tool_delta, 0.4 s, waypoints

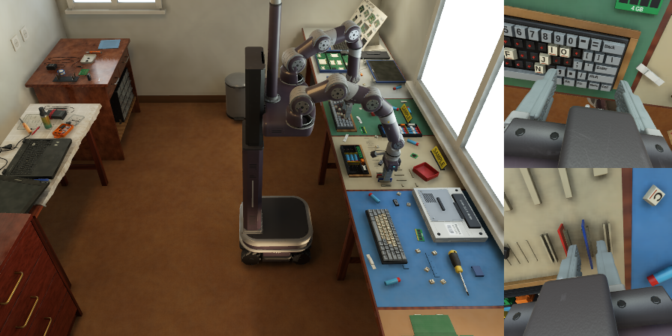R 682 1395 1521, 0 100 0, 1 0 -100, 24. L 558 1338 2021, -1 100 0, 0 0 -100, 80. Base. Camera 1435, 0 66 75, 100 0 0

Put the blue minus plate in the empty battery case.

R500501508500500499476 L500499500500500500500 B500500500
